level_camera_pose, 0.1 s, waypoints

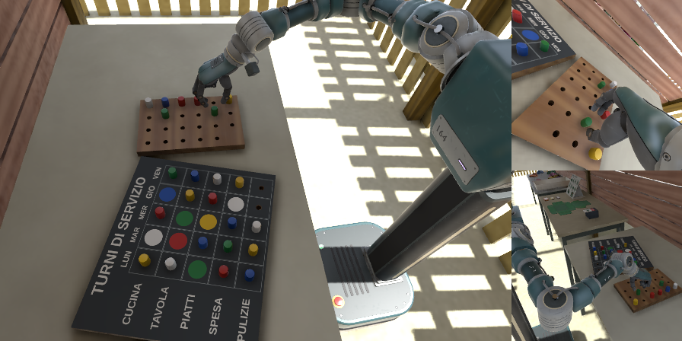R -71 642 673, 1 100 -1, -99 0 -15, 34, tips 14 22 124, 24 71 126, 6 71 125, -10 40 66, -21 39 60. Base. Camera 715, 6 82 57, 100 -7 0
R482661418501600499401500485034t500500500i500500500m500500500r500500500l500500500 B500500500

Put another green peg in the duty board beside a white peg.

R482664418501600500401500485015t501512500i500488500m501490500
